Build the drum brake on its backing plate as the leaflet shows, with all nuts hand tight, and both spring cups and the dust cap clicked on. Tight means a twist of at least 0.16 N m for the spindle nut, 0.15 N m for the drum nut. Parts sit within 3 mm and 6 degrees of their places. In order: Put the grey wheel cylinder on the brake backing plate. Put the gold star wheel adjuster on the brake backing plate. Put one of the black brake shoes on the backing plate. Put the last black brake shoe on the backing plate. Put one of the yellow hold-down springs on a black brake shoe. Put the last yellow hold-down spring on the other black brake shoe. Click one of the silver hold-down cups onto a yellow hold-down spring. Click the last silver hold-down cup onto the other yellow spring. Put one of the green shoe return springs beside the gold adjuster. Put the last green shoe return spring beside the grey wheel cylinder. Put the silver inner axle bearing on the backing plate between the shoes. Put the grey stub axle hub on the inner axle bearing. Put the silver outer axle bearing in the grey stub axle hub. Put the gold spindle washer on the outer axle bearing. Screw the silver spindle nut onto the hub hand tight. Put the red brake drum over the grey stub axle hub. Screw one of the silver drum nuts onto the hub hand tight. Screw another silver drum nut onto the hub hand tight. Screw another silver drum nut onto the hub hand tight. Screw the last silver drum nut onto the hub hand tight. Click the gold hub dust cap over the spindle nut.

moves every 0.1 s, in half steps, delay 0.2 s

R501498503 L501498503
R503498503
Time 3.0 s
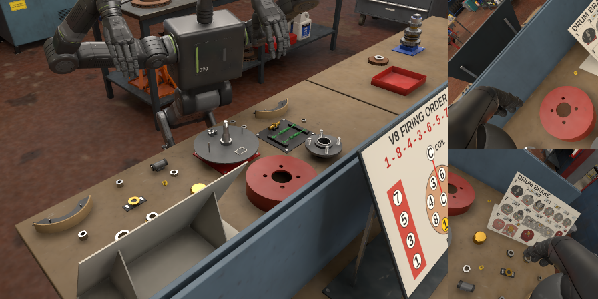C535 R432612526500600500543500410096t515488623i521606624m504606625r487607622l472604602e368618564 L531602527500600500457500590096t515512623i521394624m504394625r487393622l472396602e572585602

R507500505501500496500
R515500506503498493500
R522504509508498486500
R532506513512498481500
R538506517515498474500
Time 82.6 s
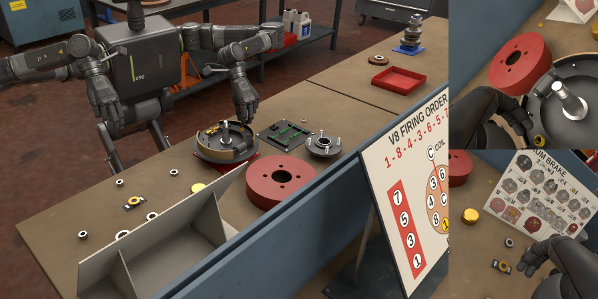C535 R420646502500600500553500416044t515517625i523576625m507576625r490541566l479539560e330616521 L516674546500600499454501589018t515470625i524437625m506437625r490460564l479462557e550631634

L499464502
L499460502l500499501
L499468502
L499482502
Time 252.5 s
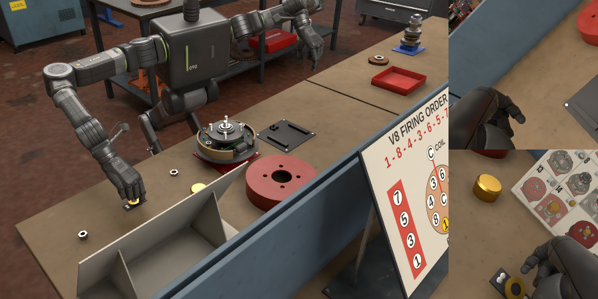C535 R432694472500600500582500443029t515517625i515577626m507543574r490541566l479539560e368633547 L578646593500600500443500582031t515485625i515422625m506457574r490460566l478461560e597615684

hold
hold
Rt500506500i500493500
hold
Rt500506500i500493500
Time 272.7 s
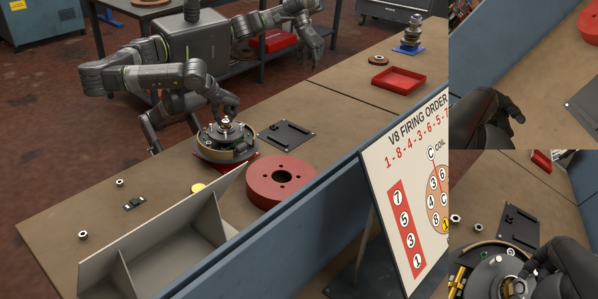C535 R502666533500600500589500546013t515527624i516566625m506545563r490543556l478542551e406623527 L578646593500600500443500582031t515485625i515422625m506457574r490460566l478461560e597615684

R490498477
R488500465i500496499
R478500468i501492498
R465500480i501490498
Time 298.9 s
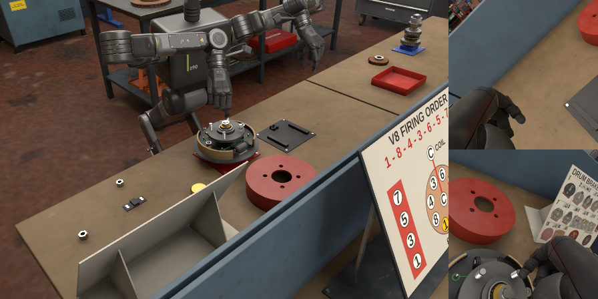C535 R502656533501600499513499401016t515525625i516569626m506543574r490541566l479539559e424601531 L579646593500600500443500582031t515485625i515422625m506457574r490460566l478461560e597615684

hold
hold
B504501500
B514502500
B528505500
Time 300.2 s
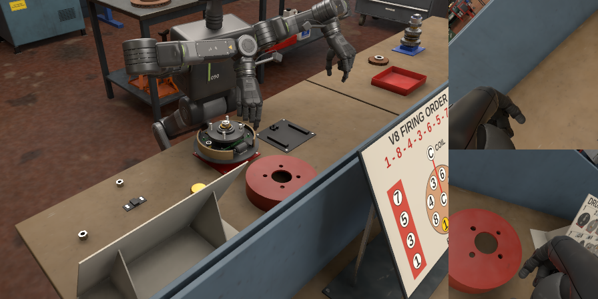C535 R525655509500600499513499401016t515525625i516569626m506543574r490541566l479539559e446599508 L602646569500600501443499582031t515485625i515422625m506457574r490460566l478461560e619615661

hold
hold
hold
hold
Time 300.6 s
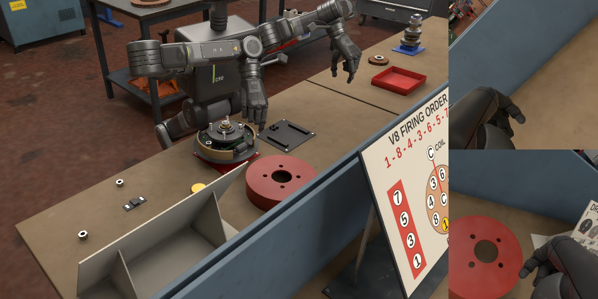C535 R527654507501600499513499401016t515525625i516569626m506543574r490541566l479539559e449599505 L603645567500600500443500582031t515485625i515422625m506457574r490460566l478461560e622615658

hold
hold
hold
hold
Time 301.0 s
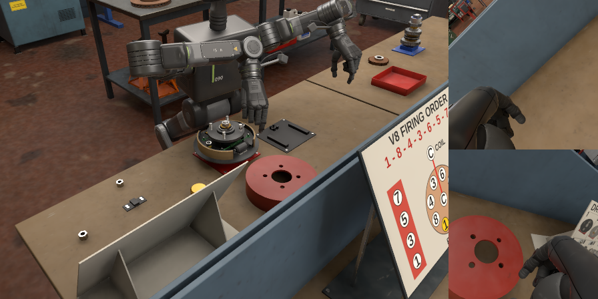C535 R527654506500600499513499401016t515525625i516569626m506543574r490541566l479539559e449599505 L604646566500600500443500582031t515485625i515422625m506457574r490460566l478461560e622615657

hold
hold
Lt500501500i501498500m500500501
Lt500507501i502490501m499499513
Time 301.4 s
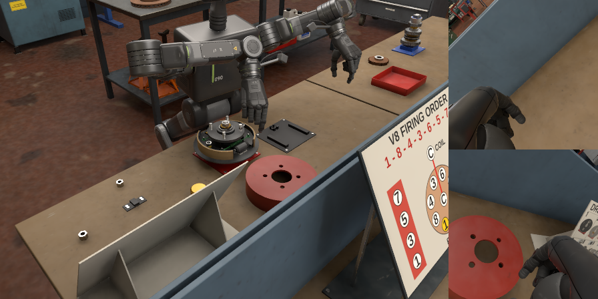C535 R527654506500600499513499401016t515525625i516569626m506543574r490541566l479539559e449599505 L604646567500600500443500582031t515485625i515422625m506457574r490460566l478461560e622615658

Lt500517501i504483501m499483537
Lt500523499i507478499m499459546
Lt500519497i505486498m501446533
Li504490498m501455513
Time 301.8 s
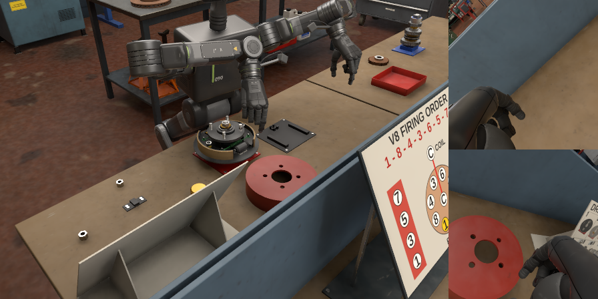C535 R527654506500600499513499401016t515525625i516569626m506543574r490541566l479539559e449599505 L604646567500600500443500582045t515493626i517411627m505455592r490460566l478461560e622615657

Lm501475502
hold
Lt500501500i501500500
Ri500501500
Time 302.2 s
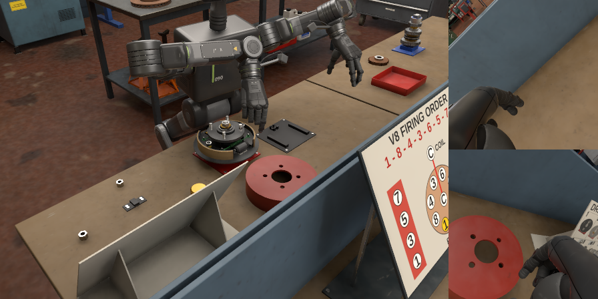C535 R527654506500600499513499401016t515525625i516569626m506543574r490541566l479539559e449599505 L604646567500600500443500582096t515511623i523395624m506400626r490460566l478461560e622615657

Rt500494500i500507501m500501506 Lm500499500
Rt500482502i502519502m499505525
Rt500471500i506529500m498530545
Rt500470497i506525498m498550542
Ri506517497m498552523
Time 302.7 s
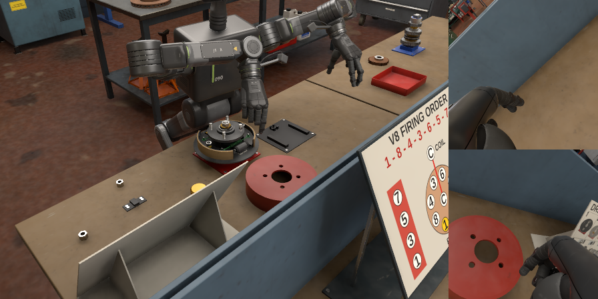C535 R527654506500600499513499401028t515518626i516578627m507543584r490541566l479539559e449599505 L604646567500600500443500582096t515512623i524394624m506394626r490460566l478461560e622615657

Rm503535505
Rm503517499
hold
Rm501502500
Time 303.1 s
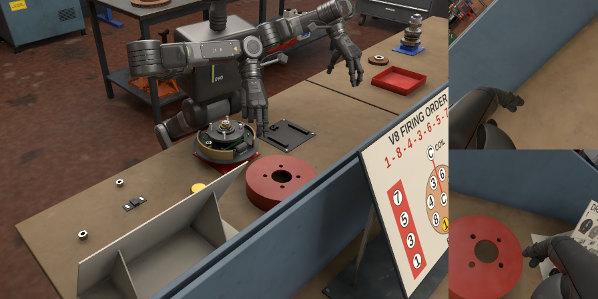C535 R527654506500600499513499401096t515489623i523604625m504600626r490541566l479539559e449599505 L604646567500600500443500582096t515512623i524394624m506394626r490460566l478461560e622615657

hold
R497498501500498500500t500508501i500497500m500496500 L496498499500502500500t500492502i500503501m500503500
R497502497501490498500i500495500m500495500 L491502490500508500500t500491502i500505502m500505500
R497504490501482498500t500507501i500497500m500495500 L483506478499514502500i500504501
R496510483501472496500m500495500 L475512464497522503500i500505500m500504500
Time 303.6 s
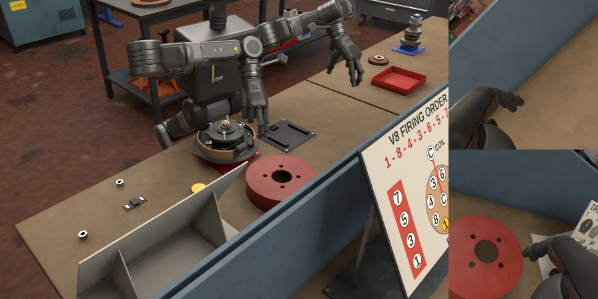C535 R527654506500600499513499401096t515490623i523602625m507605625r490541566l479539559e449599505 L604646567500600500444500583096t515511623i524395624m506394626r490460566l478461560e622615657

R496512479501464496500m500495500 L470514456497530503500i500502500m500504500
R494514476501458496500i501504498 L468518451497534503500i500498499m500504500
R494512476501458496500t500503500i501507498m500499500 L467518448497534503500i500496498
R496512477500460494500t500508501i500504499m500497500r500500498l500500499 L467520448497534503500i500496498
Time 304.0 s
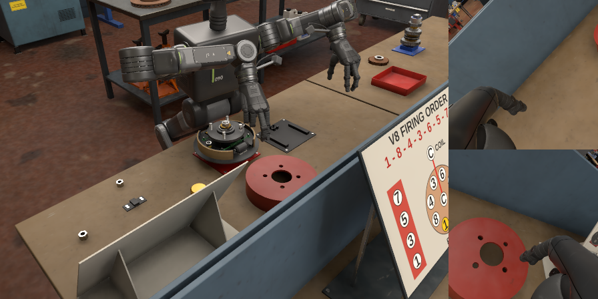C535 R527656503502600500530500405085t515497624i523595627m506598625r490541566l479539559e443604504 L600648560498600499456500590086t515504625i523405627m506400626r490460566l478461560e623615653

R496512477500460494500t500499500i500503498m499500500r500499500l500499500e450530502 L467520448495534502500t500501500i500494498
R496512477500458494500i500502499m500501500e454528503 L466518450494534504500t500494501i500495499m500503500r500500499l501500499e500498461
R496512479500458496500i500502498m500501500r500500501l500500501 L466518450494534504500t500499500i501494498m500501500r500499500l501500500e501500460
R496514479500458496500i501504498 L469518449495536502500i501497498r500499500
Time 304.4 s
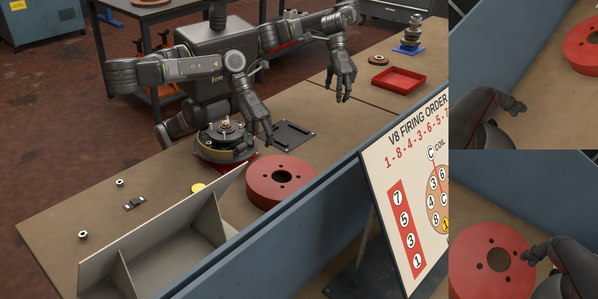C535 R527659498505600502556499417080t515501625i523597627m506596625r490540565l479539559e432611503 L594653549496600498479501598085t515504625i523405627m506403626r490460566l478461560e624616645

R498514478500460494500i501504498 L469520449495536502500r500500501
R498514478500460494500i501505498 L469520449495534502500i500498499
R498512478500460494500t500505501i500506498m500497500r500500499l500500499 L469520449492534503500i500497498
R496512477499458493500t501511501i500504499m500495500r500500497l500500497 L467520448492534503500i500496498
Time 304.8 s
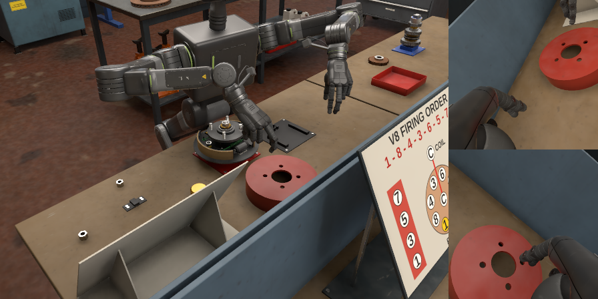C535 R527662494507600504578497437084t515497624i524595627m506597625r490540566l479539560e425616504 L587657539493600497503503600083t515502625i524404627m506404626r490459566l479461560e624616636

R498512478499458493500t501515501i500501500m500493500l501500497 L469518449493534501500t500497501i500493499m500502500r500500499
R497512480499460493500t500510501i500499500r500500497 L468518451495534502500t500487502i500498500m500507500r500500497l500500498
R497512480498460495500t499490499i500503498m500505500r500500502l500500502 L468518451493534501500t500501500i500498499m500499500r500500499l500501500e489518442
R498512478497458492500r500500502l500500502 L469520449493534501500t500505499i500502499r500500501l500500501
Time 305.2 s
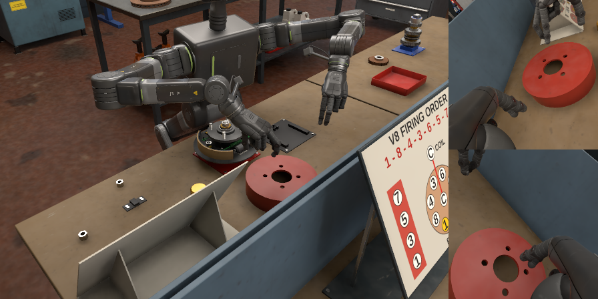C535 R527665489510599506592493461072t516507625i523596627m506592625r490540564l479539557e421622504 L581661528491599495527508596084t515502625i523403627m506404626r490460566l479461560e624620625

R498512478497458492500i500501499r500500502 L469520449493534501500l500500501
R498514478497458492500r500500501l500500501 L469520449492534503500t500499500i500499500m500501500r499500500
R498512478496458494500 L467518448490534503500t500488501i500502501m500506500r500500497l500500498
R499512480496458494500 L468518451491534501500t500499500i500502500m500501500r500500499l500500499
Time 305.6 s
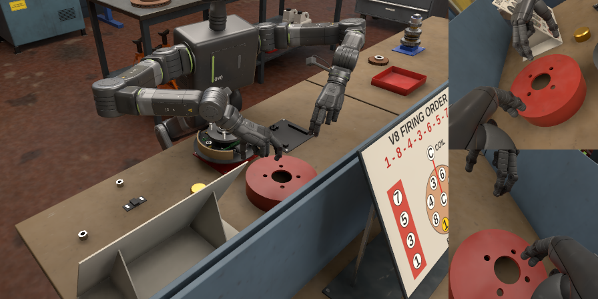C535 R526668484513599507599488488084t514498625i523598625m506596625r490540565l479539559e422627503 L575665517488599494548511587084t515502625i523403626m506404626r490460566l479461560e621625613

R499512480497460492500e528520490 L468520451492534499500t500496500i500506500m500502500r500500499l500500499
R497514480497460492500e532518489 L468520451491534501500t500508499i501499499m501496500r500500502l500500501
R498514478495460491500 L471522450491534501500t500506499
R499516480495460491500 L472524452491532501500m500497500
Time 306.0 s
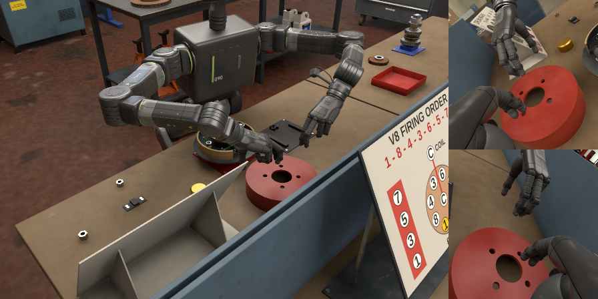C535 R526671480515598509597484517085t514497624i523597626m506597625r490540566l479539559e426632501 L568669507485599491567516572076t515497626i523406626m506407626r490460565l479461559e616632600

R500520483494462493500 L474528457494528500500i500499500
R499530487495472496500 L480534470494520500500e463520457
R500534494497482497500 L489532485496512500500
R501522498 L497520497
